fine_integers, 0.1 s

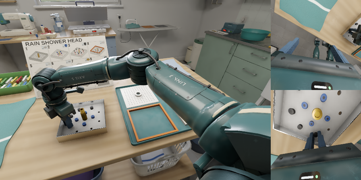R 535 -16 28, 0 0 -100, -94 -34 0, 13. L 480 244 254, 0 0 -100, 0 -100 0, 110. Base. Head -35 36. Camera 101 -50 442, 67 -46 -59, -57 -82 0
53490,-1615,2839,-25747,17998,2,1347,48004,24409,25387,-31412,-20,-8,11000,0,0,0,-6025,6262

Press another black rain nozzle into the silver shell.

53488,-1617,1739,-25735,17981,1,47,48048,24416,25318,-31413,-18,2,11000,7,5,2,-6023,6263
